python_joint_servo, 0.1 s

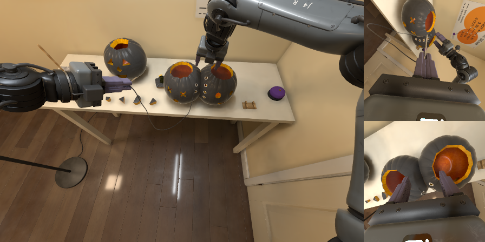R joints 118 26 -117 74 -72 11 -14, 664 -231 225, 34 -7 -94, -45 -89 -10, 70. L joints 95 56 -76 114 -47 12 12, 533 76 324, 35 -77 -53, 34 -42 84, 4. Torso joints 441. Base. Camera 222 -15 635, 45 -11 -89, -24 -97 0
right.servo_j([2.060, 0.448, -2.042, 1.295, -1.262, 0.191, -0.252])
right.gripper.move(0.070)
left.servo_j([1.665, 0.969, -1.322, 1.986, -0.815, 0.215, 0.213])
left.gripper.move(0.004)
torso.move(0.441)
base.move(0.000, 0.000, 0.000)

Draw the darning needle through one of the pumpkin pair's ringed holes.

right.servo_j([2.047, 0.516, -2.012, 1.262, -1.272, 0.267, -0.102])
right.gripper.move(0.030)
left.servo_j([1.647, 0.787, -1.326, 1.887, -0.832, 0.164, 0.403])
left.gripper.move(0.000)
